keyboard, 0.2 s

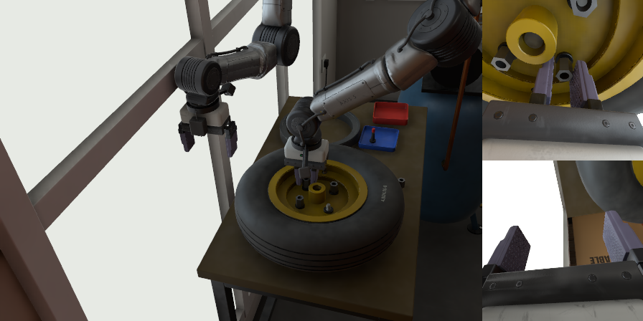R -127 585 870, 0 100 0, 94 0 -33, 94. L 92 722 899, 0 100 0, -94 0 33, 24. Camera 837, -6 59 81, 100 10 0

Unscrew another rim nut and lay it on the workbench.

L> a1 s2 e25
